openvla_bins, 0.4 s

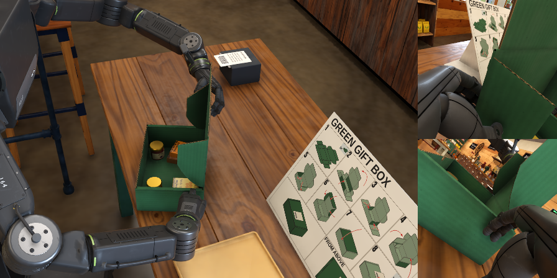R -52 184 1229, 4 37 93, 13 -92 37, 61, tips 12 2 104, 20 76 105, 5 76 105, -8 33 55, -18 33 50. L -16 -85 1361, -33 91 -27, -93 -26 26, 27, tips 12 -25 103, 17 -63 105, 3 -66 105, -10 -69 103, -22 -68 93. Base. Camera 1759, 3 -76 -64

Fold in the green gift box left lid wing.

128 128 128 128 128 128 198 128 128 128 128 128 128 128 128 128 128 128 128 128 128 128 130 133 122 128 128 128 76 128 116 127 128 134 128 128 130 128 128 134 128 127 135 128 128 128 128
